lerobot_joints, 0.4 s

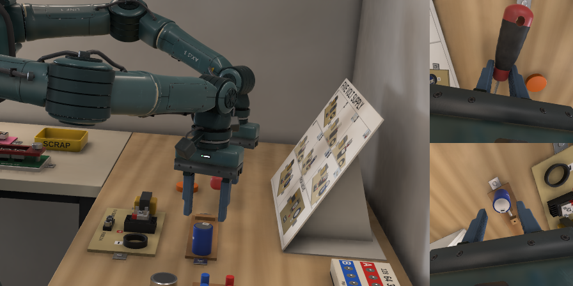R joints 90 32 -98 84 -89 82 -18, 521 -152 905, 0 1 -100, -94 34 1, 52. L joints 98 15 -121 59 -65 69 107, 585 129 880, -2 -4 -100, -95 33 1, 26. Torso joints 380. Base. Camera 425 -1329 1346, 8 96 -26, 99 -7 7
{"right_j1.pos": 89.9, "right_j2.pos": 31.9, "right_j3.pos": -97.5, "right_j4.pos": 84.2, "right_j5.pos": -88.8, "right_j6.pos": 82.2, "right_j7.pos": -17.8, "right_grip.pos": 47, "left_j1.pos": 97.5, "left_j2.pos": 15.3, "left_j3.pos": -121.3, "left_j4.pos": 58.6, "left_j5.pos": -64.7, "left_j6.pos": 69.3, "left_j7.pos": 107.2, "left_grip.pos": 23, "t1.pos": 380.3, "forward.pos": 0.0, "left.pos": 0.0, "turn_left.pos": 0.0}

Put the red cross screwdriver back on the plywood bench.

{"right_j1.pos": 89.9, "right_j2.pos": 31.9, "right_j3.pos": -97.5, "right_j4.pos": 84.2, "right_j5.pos": -88.8, "right_j6.pos": 82.2, "right_j7.pos": -17.9, "right_grip.pos": 47, "left_j1.pos": 95.0, "left_j2.pos": 12.7, "left_j3.pos": -124.0, "left_j4.pos": 55.2, "left_j5.pos": -65.0, "left_j6.pos": 67.1, "left_j7.pos": 123.8, "left_grip.pos": 9, "t1.pos": 380.3, "forward.pos": -0.1, "left.pos": 0.0, "turn_left.pos": 0.0}
